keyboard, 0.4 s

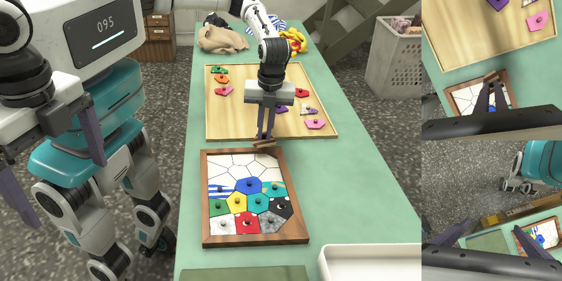R -229 376 347, 0 100 0, 46 0 89, 128. L 145 599 747, -1 100 0, 99 1 -14, 13. Base. Camera 687, -1 64 77, 100 2 0

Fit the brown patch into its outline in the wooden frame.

L> d11 f18 s80 e11 x13
